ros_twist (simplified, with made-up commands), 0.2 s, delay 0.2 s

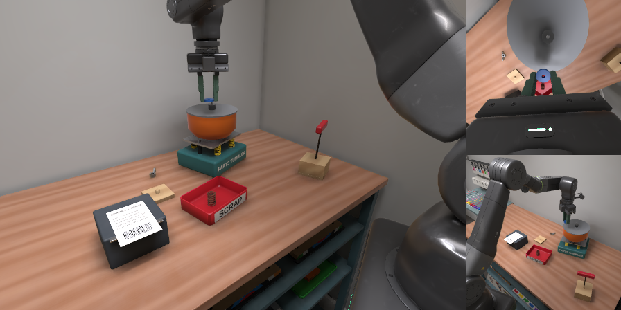R 653 -227 251, 0 0 -100, -72 -70 0, 28. Base. Camera 183 348 402, 50 -76 -42, -83 -56 0

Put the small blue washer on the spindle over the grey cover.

twist: {linear: {x: 0.061, y: -0.101, z: 0.000}, angular: {x: 0.00, y: 0.00, z: 0.00}}
gripper: {position: 0.000}
cmd_vel: {linear: {x: 0.000, y: 0.000}, angular: {z: 0.00}}
